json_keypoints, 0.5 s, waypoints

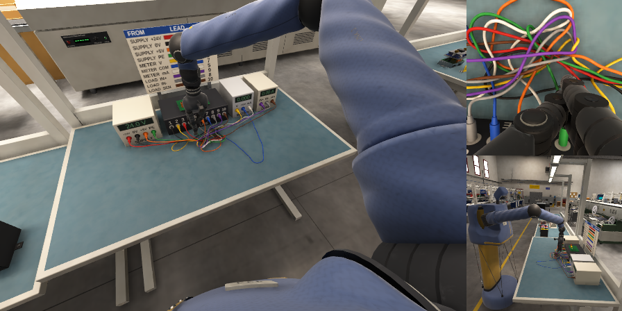R 853 -44 74, 0 0 -100, -17 99 0, 0, tips 0 23 176, 15 29 192, -15 24 190. Base. Head -15 48. Camera 134 -24 639, 64 -17 -75, -26 -97 0
{"arm": {"points": [852.7, -43.7, 193.5, 854.6, -53.7, 73.6, 851.3, -34.0, 73.5], "thumb": [0.0, 22.6, 175.9], "index": [15.2, 29.1, 191.6], "middle": [-15.2, 23.7, 190.4]}, "base": [0.0, 0.0, 0.000], "head": [-0.260, 0.837]}

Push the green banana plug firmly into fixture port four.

{"arm": {"points": [861.4, -35.7, 189.9, 863.2, -46.9, 70.0, 860.0, -27.1, 69.8], "thumb": [0.0, 41.9, 163.4], "index": [15.2, 11.7, 188.7], "middle": [-15.2, -10.7, 181.4]}}
